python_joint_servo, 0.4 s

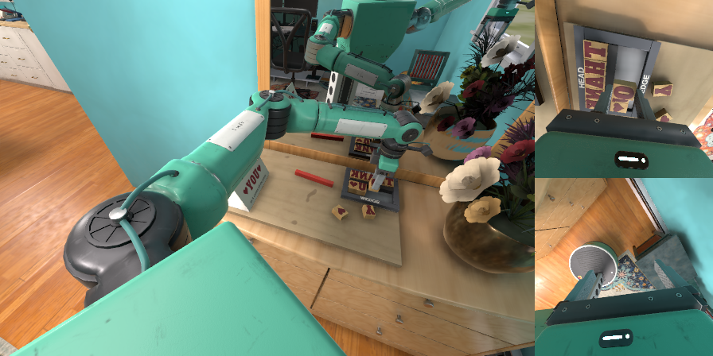R joints 22 114 -5 125 119 -91 29, 374 -439 347, 0 0 -100, 1 -100 0, 110. L joints 87 31 -95 70 89 -82 -23, 732 236 88, -1 0 -100, -88 -48 1, 41. Torso joints 548. Base. Head 50 44. Camera 120 75 613, 45 55 -70, 77 -64 0
right.servo_j([0.389, 1.984, -0.093, 2.178, 2.072, -1.589, 0.509])
right.gripper.move(0.110)
left.servo_j([1.513, 0.547, -1.666, 1.216, 1.561, -1.433, -0.397])
left.gripper.move(0.041)
torso.move(0.548)
base.move(0.000, 0.000, 0.000)
head.move(0.877, 0.763)

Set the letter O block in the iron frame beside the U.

right.servo_j([0.391, 1.984, -0.095, 2.177, 2.073, -1.590, 0.509])
left.servo_j([1.487, 0.544, -1.668, 1.210, 1.546, -1.412, -0.398])
left.gripper.move(0.033)
